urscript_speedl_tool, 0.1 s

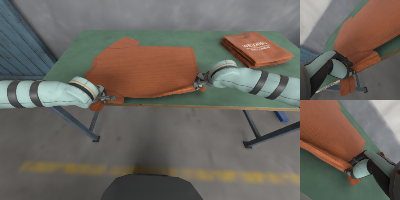R 230 435 378, 0 100 -1, 5 1 100, 0, tips 14 36 103, 17 49 105, 4 47 104. L -210 428 298, 0 100 -1, 25 -1 -97, 0, tips 12 -37 103, 18 -45 105, 2 -45 103. Base. Head 3 42. Camera 474, -1 82 57, 100 1 0

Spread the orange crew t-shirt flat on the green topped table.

speedl(in_tool([-0.004, -0.062, -0.001, 0.00, 0.00, 0.00]), a=5) # right
rq_move(255) # right
set_thumb([0.000, 0.000, 0.000]) # right
set_index([0.000, 0.000, 0.000]) # right
set_middle([0.000, 0.000, 0.000]) # right
speedl(in_tool([-0.019, 0.054, -0.008, 0.01, 0.01, 0.03]), a=5) # left
rq_move(255) # left
set_thumb([0.000, 0.000, 0.000]) # left
set_index([0.000, 0.000, 0.000]) # left
set_middle([0.000, 0.000, 0.000]) # left
set_base([0.000, 0.000, 0.00])
set_head([0.00, 0.00])
